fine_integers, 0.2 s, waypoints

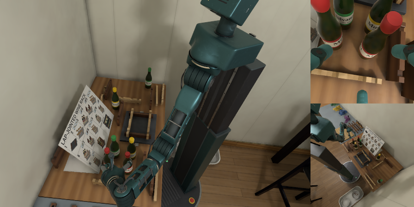R 446 25 155, -38 -52 -76, -67 73 -16, 95, tips 0 -56 153, 48 28 152, -48 28 152. Base. Camera 568 420 1026, -40 -58 -71, -87 49 10
44647,2491,15532,8391,-23659,5159,9520,0,-5633,15254,4827,2787,15218,-4818,2782,15212,0,0,0

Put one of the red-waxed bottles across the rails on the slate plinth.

42615,3354,14684,9568,-21208,5510,9624,0,-5613,15254,4869,2760,15215,-4764,2727,15275,54,0,-2
